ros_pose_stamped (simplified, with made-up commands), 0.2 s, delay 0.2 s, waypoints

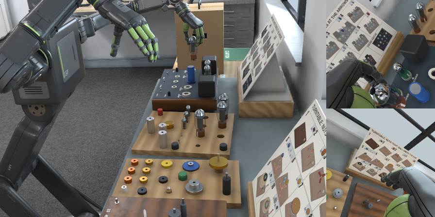R 422 -336 453, -1 0 -100, 97 -26 0, 96, tips 15 -12 123, 21 106 124, 4 106 125, -13 107 122, -28 104 102. L 503 496 242, 0 -1 -100, -84 55 0, 33, tips 15 -22 124, 24 -70 125, 6 -69 125, -10 -43 56, -22 -41 51. Base. Camera 650 -1253 735, -16 89 -42, 99 14 -7
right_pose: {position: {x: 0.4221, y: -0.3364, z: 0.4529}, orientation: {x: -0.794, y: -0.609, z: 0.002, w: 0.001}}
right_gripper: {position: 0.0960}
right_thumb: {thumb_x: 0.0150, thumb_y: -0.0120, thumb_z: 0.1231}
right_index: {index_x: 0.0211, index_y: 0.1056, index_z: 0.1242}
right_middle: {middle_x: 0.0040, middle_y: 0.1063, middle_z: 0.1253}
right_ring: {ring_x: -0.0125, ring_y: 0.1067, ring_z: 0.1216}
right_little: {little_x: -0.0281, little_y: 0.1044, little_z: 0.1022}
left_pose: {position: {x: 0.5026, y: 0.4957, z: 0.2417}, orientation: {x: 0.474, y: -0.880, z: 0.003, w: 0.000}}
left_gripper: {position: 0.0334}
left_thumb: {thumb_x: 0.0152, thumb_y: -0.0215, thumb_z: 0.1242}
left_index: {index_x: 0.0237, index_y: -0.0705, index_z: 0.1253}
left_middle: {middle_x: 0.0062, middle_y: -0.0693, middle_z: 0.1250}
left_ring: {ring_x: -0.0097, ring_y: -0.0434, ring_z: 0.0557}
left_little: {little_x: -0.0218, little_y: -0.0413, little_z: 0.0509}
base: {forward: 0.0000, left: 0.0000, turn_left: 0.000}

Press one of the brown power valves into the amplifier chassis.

right_pose: {position: {x: 0.4220, y: -0.3363, z: 0.4529}, orientation: {x: -0.794, y: -0.608, z: 0.002, w: 0.001}}
left_pose: {position: {x: 0.4882, y: 0.5778, z: 0.1947}, orientation: {x: 0.460, y: -0.888, z: 0.000, w: 0.001}}
left_gripper: {position: 0.0198}
left_thumb: {thumb_x: 0.0175, thumb_y: -0.0506, thumb_z: 0.1159}
left_index: {index_x: 0.0219, index_y: -0.0550, index_z: 0.1213}
left_middle: {middle_x: 0.0054, middle_y: -0.0550, middle_z: 0.1199}
left_ring: {ring_x: -0.0098, ring_y: -0.0436, ring_z: 0.0555}
left_little: {little_x: -0.0214, little_y: -0.0413, little_z: 0.0509}
base: {forward: 0.0003, left: -0.0001, turn_left: 0.001}
